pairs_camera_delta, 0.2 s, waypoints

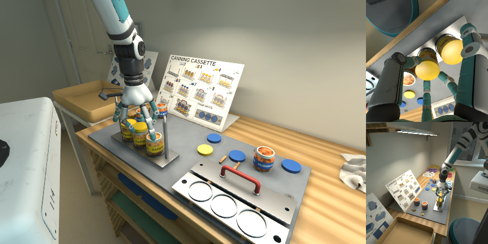R -150 9 652, 1 88 48, 61 -39 69, 52, tips 0 -33 147, 98 -32 140, 21 28 147, -20 27 147, -97 -31 140. Base. Camera 1252, -1 -88 -48

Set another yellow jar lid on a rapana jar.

position x=+0 y=+10 z=+5 rotation rx=+0.0 ry=+0.0 rz=-0.1 grip=-15 thumb thumb_x=+0 thumb_y=+5 thumb_z=-2 index index_x=+0 index_y=+0 index_z=+0 middle middle_x=-3 middle_y=-3 middle_z=-2 ring ring_x=+3 ring_y=-5 ring_z=-2 little little_x=+0 little_y=+0 little_z=+0
